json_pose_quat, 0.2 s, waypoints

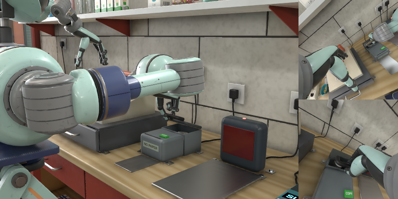R 633 39 143, 15 0 -99, 96 -25 15, 0, tips 16 38 123, 16 56 125, 6 44 64, -10 42 57. L 428 242 346, 0 0 -100, -100 0 0, 96, tips 15 12 123, 21 -106 124, 4 -106 125, -13 -107 122. Camera -199 -801 448, 64 74 -20, 75 -66 0
{"right": {"position": [0.633, 0.039, 0.143], "rotation": [0.046, 0.789, 0.609, 0.061], "gripper": 0.000, "thumb": [0.016, 0.038, 0.123], "index": [0.016, 0.056, 0.125], "middle": [0.006, 0.044, 0.064], "ring": [-0.010, 0.042, 0.057]}, "left": {"position": [0.428, 0.242, 0.346], "rotation": [0.001, -0.707, 0.707, 0.001], "gripper": 0.096, "thumb": [0.015, 0.012, 0.123], "index": [0.021, -0.106, 0.124], "middle": [0.004, -0.106, 0.125], "ring": [-0.013, -0.107, 0.122]}}

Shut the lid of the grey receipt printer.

{"right": {"position": [0.623, 0.038, 0.119], "rotation": [0.034, 0.790, 0.610, 0.042], "thumb": [0.017, 0.044, 0.122], "index": [0.018, 0.046, 0.122], "middle": [0.006, 0.045, 0.064]}, "left": {"rotation": [0.001, -0.707, 0.707, 0.000]}}
